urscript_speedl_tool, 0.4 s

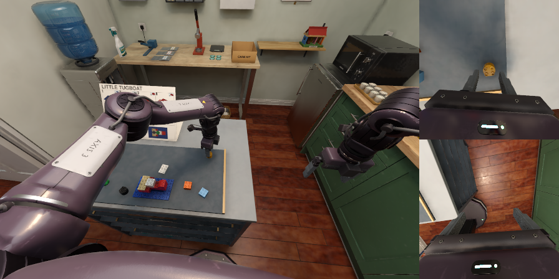R 389 462 246, 0 100 0, 99 0 -16, 110. L -2 612 469, 0 100 0, 30 0 95, 45. Base. Camera 667, 0 75 67, 100 0 0

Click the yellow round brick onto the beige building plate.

speedl(in_tool([0.000, 0.000, 0.000, 0.00, 0.00, 0.00]), a=5) # right
rq_move(0) # right
speedl(in_tool([0.003, -0.002, 0.000, 0.00, 0.00, 0.00]), a=5) # left
rq_move(150) # left
set_base([0.000, 0.000, 0.000])
